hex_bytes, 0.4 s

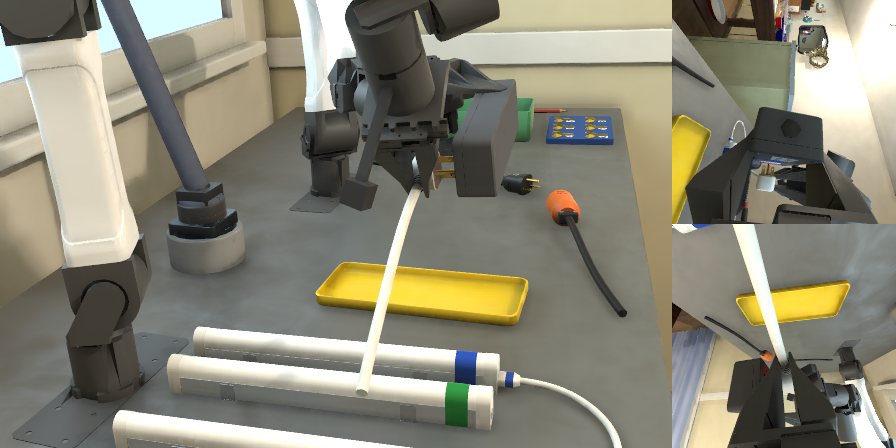R 67 246 744, 23 80 56, -95 7 30, 13. L 173 211 885, 53 3 -85, -11 -99 -10, 62. Camera 404, -2 35 94, 100 6 0

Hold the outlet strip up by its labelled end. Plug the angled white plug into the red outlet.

8017CE805800800800F60800800800800800800520
